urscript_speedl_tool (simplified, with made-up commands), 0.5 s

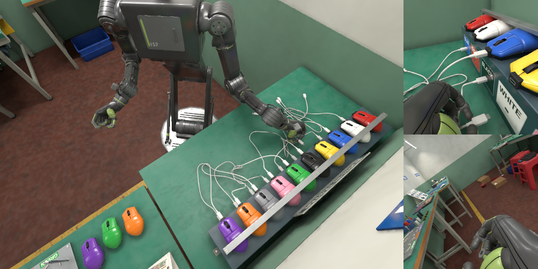R -487 749 451, 1 35 -94, -100 1 0, 10, tips 17 29 107, 18 65 108, 6 43 74, -10 40 66, -22 39 59. L 398 822 408, 32 85 -42, -81 1 -58, 2, tips 18 -34 107, 18 -56 108, 6 -44 63, -10 -42 57, -22 -41 51. Base. Camera 855, -5 87 48, 100 5 0

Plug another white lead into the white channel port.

right: speedl(in_tool([0.000, 0.000, 0.000, 0.00, 0.00, 0.00]), a=5)
right: rq_move(228)
right: set_thumb([0.000, 0.000, 0.000])
right: set_index([0.000, 0.000, 0.000])
right: set_middle([0.000, 0.000, 0.000])
right: set_ring([0.000, 0.000, 0.000])
right: set_little([0.000, 0.000, 0.000])
left: speedl(in_tool([0.023, -0.001, 0.009, -0.09, 0.10, 0.09]), a=5)
left: rq_move(255)
left: set_thumb([0.000, 0.000, 0.000])
left: set_index([0.000, 0.000, 0.000])
left: set_middle([0.000, 0.000, 0.000])
left: set_ring([-0.002, -0.003, -0.002])
left: set_little([0.000, 0.000, 0.000])
set_base([0.000, 0.000, 0.000])
